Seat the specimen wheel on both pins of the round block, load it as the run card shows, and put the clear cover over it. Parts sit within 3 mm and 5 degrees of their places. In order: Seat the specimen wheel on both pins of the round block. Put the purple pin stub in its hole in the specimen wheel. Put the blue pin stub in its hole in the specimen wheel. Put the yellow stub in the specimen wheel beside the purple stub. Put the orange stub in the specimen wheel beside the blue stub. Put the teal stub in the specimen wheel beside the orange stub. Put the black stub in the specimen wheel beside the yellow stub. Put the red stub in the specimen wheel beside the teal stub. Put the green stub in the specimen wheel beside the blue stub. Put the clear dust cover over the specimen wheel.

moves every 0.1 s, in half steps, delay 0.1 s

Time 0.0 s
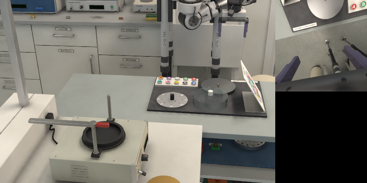C528 R609674711499600499401500516110e649641789

hold
R502498487500498500500
R507496464499494498500
R511494437499488498500
R514494415500484500500e497472429
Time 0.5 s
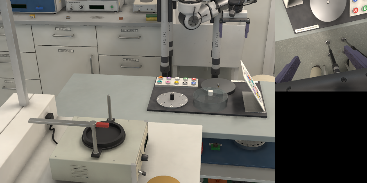C528 R610673704500600499401500511110e649639782

R516492402500482500500e492468420
R516490398499482498500
R516490398499482498500
R516492398498482501500
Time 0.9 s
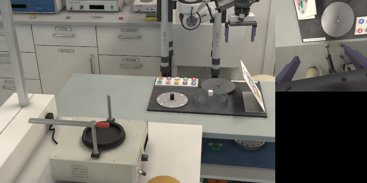C528 R614671682500600500400500498110e647633764

R516492398497482499500e487506410
R516490402499482498500e485518406
R513494418499484498500e484510425
R509496440497488499500
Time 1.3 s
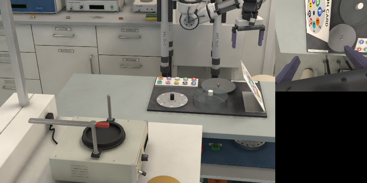C528 R617669662500600500401500485110e644635745

R506496466
hold
R501500497500500500500
hold
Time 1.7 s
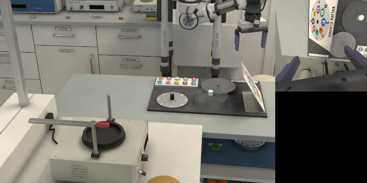C528 R617669658500600499402500483110e642635742

R500500500500500500495
R485502499500494500500
R462508494500486500485
R433514489500478500500
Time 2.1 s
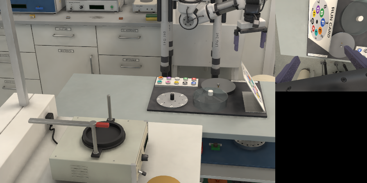C528 R614669657500600499402500478105e641634740

R411518487500470500480
R398520485500466500500
R394522485500466500491
R394522485498464501500
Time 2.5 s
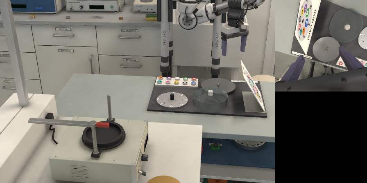C528 R593674654501600500410500456076e636632732

R394522485498464501490e466506444
R394522485500464500500e463510439
R395524482500464500491
R395524482498464501500e454512437
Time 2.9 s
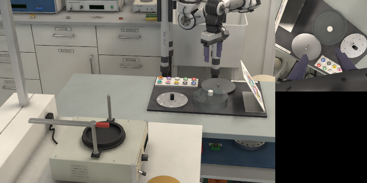C528 R570679651501600500426501433057e628632719

R396528484498466501492e453526436
R400540485500468500500
R404550485500470500495
R411562487498474501500
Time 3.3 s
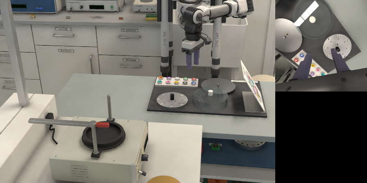C528 R551685648501600500442501419044e619636709

R422574488499478503500
R436582492499484503500
R449588494498490501500
R465578495
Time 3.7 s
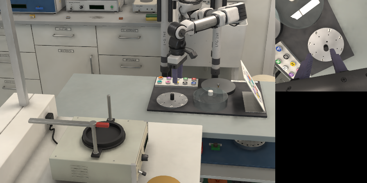C528 R534704646501600500455500411044e608643698

R478560497
R491534499
R498514501
hold
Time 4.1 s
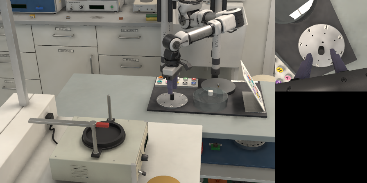C528 R531713645501600500455500411044e606647696

hold
R500502500
R498518501
R499536503
R501544502
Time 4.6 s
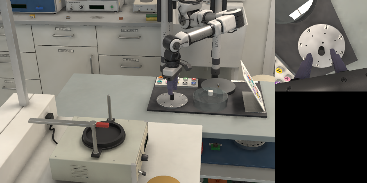C528 R531716645500600500455500411044e606649695

R501538502
R500522500
hold
hold
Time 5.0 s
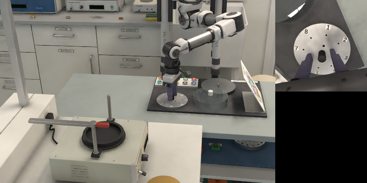C528 R531722646501600500455500411044e606652695

R500498500501500502460
R500500500500500500460
R500500500500498500460
R500500500500500500466
